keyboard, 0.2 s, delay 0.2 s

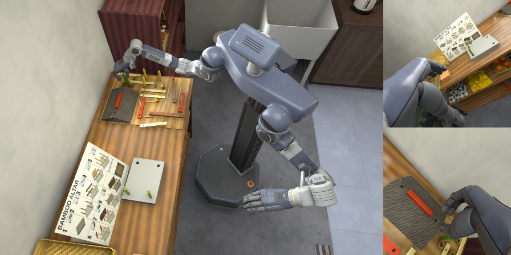R -410 1162 1073, 0 100 0, -99 0 -14, 21, tips 15 29 125, 23 65 126, 6 65 125, -10 40 66, -22 39 59. L 257 979 280, -24 97 2, 97 24 -6, 96, tips 15 12 123, 21 -106 124, 4 -106 125, -13 -107 122, -28 -104 102. Base. Camera 1374, 0 85 53, 100 0 0

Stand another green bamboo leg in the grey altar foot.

R> a13 f10 w45 x1
